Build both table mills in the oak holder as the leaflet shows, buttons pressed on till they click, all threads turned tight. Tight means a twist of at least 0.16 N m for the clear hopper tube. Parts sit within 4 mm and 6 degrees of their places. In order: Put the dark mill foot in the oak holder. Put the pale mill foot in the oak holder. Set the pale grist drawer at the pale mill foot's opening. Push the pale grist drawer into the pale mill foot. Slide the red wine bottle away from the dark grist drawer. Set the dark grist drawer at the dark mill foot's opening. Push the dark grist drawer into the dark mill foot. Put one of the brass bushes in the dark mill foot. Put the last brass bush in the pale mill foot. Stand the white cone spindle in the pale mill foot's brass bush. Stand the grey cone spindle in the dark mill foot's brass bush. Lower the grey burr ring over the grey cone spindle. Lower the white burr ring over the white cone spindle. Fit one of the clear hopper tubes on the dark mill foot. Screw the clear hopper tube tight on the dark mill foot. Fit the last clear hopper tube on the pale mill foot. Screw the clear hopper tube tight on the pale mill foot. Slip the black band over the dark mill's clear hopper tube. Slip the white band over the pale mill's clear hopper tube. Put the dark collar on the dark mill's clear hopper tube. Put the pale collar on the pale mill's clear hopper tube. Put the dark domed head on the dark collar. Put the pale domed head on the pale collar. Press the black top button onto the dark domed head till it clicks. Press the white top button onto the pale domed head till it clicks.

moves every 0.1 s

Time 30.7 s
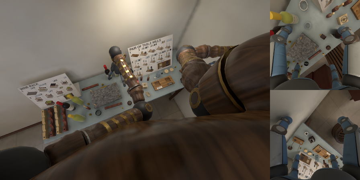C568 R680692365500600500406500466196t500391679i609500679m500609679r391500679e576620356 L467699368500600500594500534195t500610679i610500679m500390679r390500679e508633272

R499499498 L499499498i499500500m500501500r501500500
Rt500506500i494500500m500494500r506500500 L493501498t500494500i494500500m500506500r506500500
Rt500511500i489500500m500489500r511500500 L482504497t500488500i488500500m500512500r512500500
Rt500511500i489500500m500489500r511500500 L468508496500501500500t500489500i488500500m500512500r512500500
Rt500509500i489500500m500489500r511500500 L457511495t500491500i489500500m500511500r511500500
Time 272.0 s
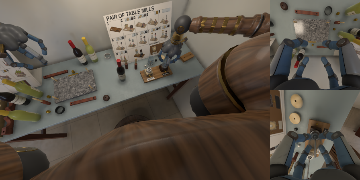C568 R561658375500600500479500402045t500468679i534500679m500533679r469500678e648559324 L369607338500600500458500409076t500548679i548500679m500452679r452500679e329551242

R500499499500547500500
R500499498500547500500e498511501
R500499498500547500500
R500499499500547500500e498512501
R500499498500547500500
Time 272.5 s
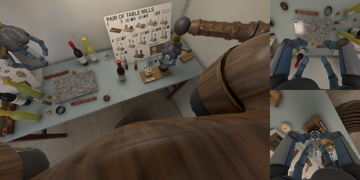C568 R561659375500600500406500465045t500468679i534500679m500533679r469500679e649567322 L369608338500600500458500409076t500548679i548500679m500452679r452500679e328551242

R499499498500547500500
R499499499500547500500e498512501
R500500499500547500500
R500499499500547500500
R499499499500547500500e498515500
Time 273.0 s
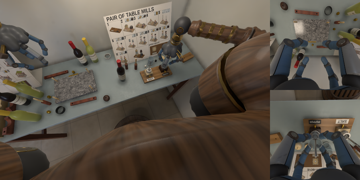C568 R561659375500600500414500552045t500468679i534500679m500533679r469500679e649575320 L369608338500600500458500409076t500548679i548500679m500452679r452500679e329551242

R499499499500547500500
R500499499500547501500i487502494m501487495r511499495e498515498
R500499499500547501500
R500499499500547500500
R500499499500547500500e496517499
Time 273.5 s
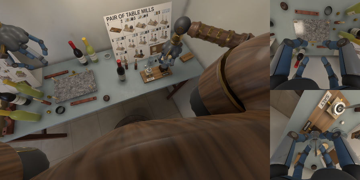C568 R561659375500600500488500599045t500468679i534500679m500533679r469500678e648584318 L369608338500600500458500409076t500548679i548500679m500452679r452500679e329551242

R499500499500547500500
R499499499500548500500e497517498
R500499499501548500500
R500500499501549500500
R499499498500549500500e494520498
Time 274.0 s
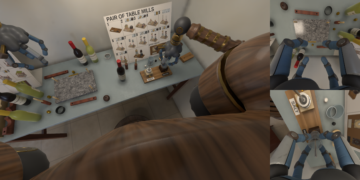C568 R561659375500600500572500569045t500468679i534500679m500533679r469500678e647594316 L369608338500600500458500409076t500548679i548500679m500452679r452500679e329551242

R499499499500549500500
R500499499500549500500e493521498
R500499499500549500500
R500499499501549500500e491522497
R500499499500544499500
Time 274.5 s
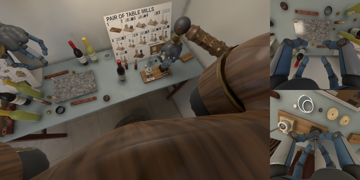C568 R561659375500600500599500484045t500468679i534500679m500533679r469500678e643606313 L369608338500600500458500409076t500548679i548500679m500452679r452500679e329551242

R500499499500527500500
R500499499501512500500
hold
hold
R500499499500498500500t500508496i488500495m502488495r510499496
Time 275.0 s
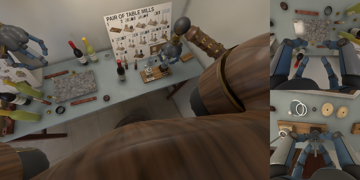C567 R561659375500600500594500466045t500468679i534500679m500533679r469500678e642610312 L369608338500600500458500409076t500548679i548500679m500452679r452500679e329551242

R500499499500493500500t500504498i495500498m501494498r504499498
R500499499500476500500t500499500i501500500m500501500r499500500e504485506
R500499499500459500500t500499500
R500499499500452500500t500498500i502500500m500502500r499500500e508476507
R500499499500451500500t500498500i502500500m501502500r498500500
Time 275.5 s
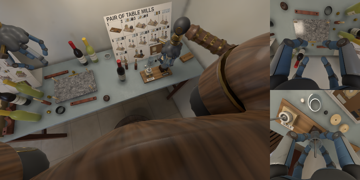C567 R561659375501600500596499528050t500466679i536501679m499535680r466500679e644602314 L369608338500600500458500409076t500548679i548500679m500452679r452500679e329551242

R500499499500451500500t500496500i504500500m501504500r496500500e506478506
R500499499500451501500t500495500i504500500m501505500r494500500
R500499499500451501500i502500500m500503499r496500500e504479506
R500499499500451500500m500501499
R501499499500451500500
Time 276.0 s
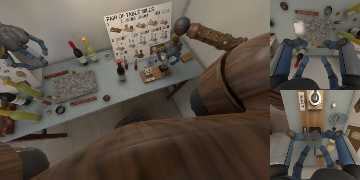C568 R561659375501600501533499594059t500461679i539501679m500539679r461500679e647590317 L369608338500600500458500409076t500548679i548500679m500452679r452500679e329551242

R501499499500452500500e501482506
R500499499500453500500t500501500
R500499499499453500500
R501499499499453500500e500482507
R500499499500453501500
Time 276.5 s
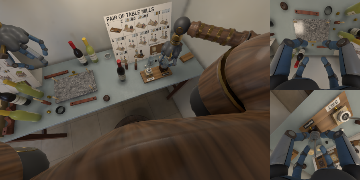C568 R561659375500600500446500584058t500462679i539501679m500539679r461500679e649580319 L369608338500600500458500409076t500548679i548500679m500452679r452500679e329551242

R500499499500453501500
R500499499500453500500e500483506
R500499499500454500500
R500499499500454500500
R500499499500453500500
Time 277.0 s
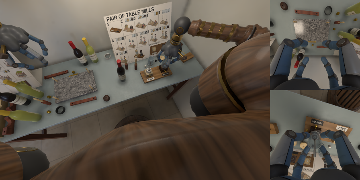C568 R561659375500600500402500519058t500462679i539501679m500539679r461500679e649572321 L369608338500600500458500409076t500548679i548500679m500452679r452500679e329551242

R501499499500453500500e498485506
R500499499500453500500
R500499499500453500500
R500499498500453501500e498488504
R500499499500453501500
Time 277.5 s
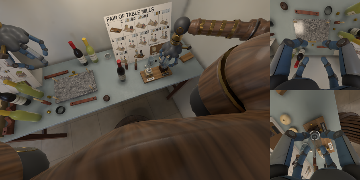C568 R561659375500600499431499428058t500462679i539501679m500539679r461500679e648565323 L369609338500600500458500409076t500548679i548500679m500452679r452500679e329552242

R500499499501456500500
R500500499501467500500
R501499499500479500500
R500499499500490500500
R500499499
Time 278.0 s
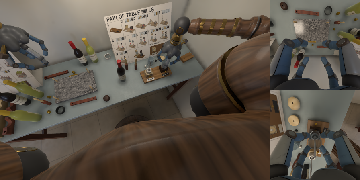C568 R561659375500600500470500405058t500462679i539501679m500539679r461500679e648562324 L369609338500600500458500409076t500548679i548500679m500452679r452500679e329552242

hold
hold
R500499499500502500500t500505500i496499500m500497500r503500500e499498503
R500499499500504500500t500506500i494499500m500495500r505500500e498498503
R500499499500505500500t500506499i494500499r505500500
R500499499500504500500i494500499m500495500r505500500
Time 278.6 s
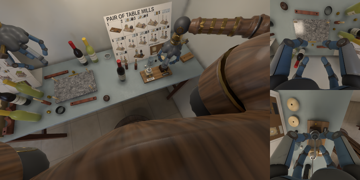C568 R561659375500600500465500406050t500466680i535500679m500535679r465500679e648561324 L369608338500600500458500409076t500548679i548500679m500452679r452500679e329551242

R500500498500504500500t500501499i499500499m500495500r505500500
R500500498500508500500i499500500m500498500r505500500
R500499498500523500500t500505498i494500498m500496498r505500498
R500499499500539500500t500509496i488501495m499491495r509500495
R500500499500546500500t500512495i483501493m499486494r514500493e500510500
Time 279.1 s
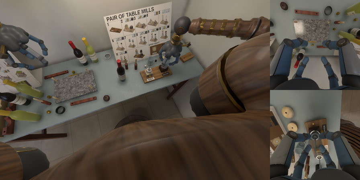C568 R561659375500600499434499425046t500467679i534499679m501533679r468500679e648564323 L369608338500600500458500409076t500548679i548500679m500452679r452500679e329551242

R500500499500547500500m499486494
R500499499500547500500
R500499499500547500500
R500499499500547500500
R499499499500547500500e498513500
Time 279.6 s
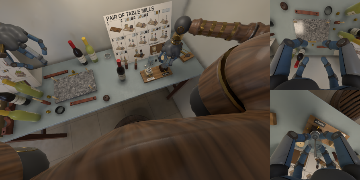C568 R561658375499600500400499496045t500468678i533500679m500532678r468500679e649570321 L369607338500600500458500409076t500548679i548500679m500452679r452500679e329551242

R499499499500547500500
R500499499500547499500
R500499498500547500500e497514500
R500499499500547500500
R500499499500547500500
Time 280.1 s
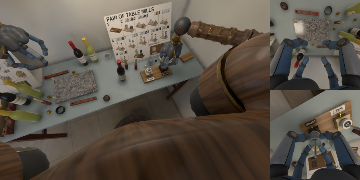C568 R561659375500600500442500582045t500468678i533500679m500532678r468500678e649579319 L369608338500600500458500409076t500548679i548500679m500452679r452500679e329551242

R500499499500547500500e497516499
R499499499500547500500
R500499499500547500500
R500499499500548500500e496519498
R499499499500549500500
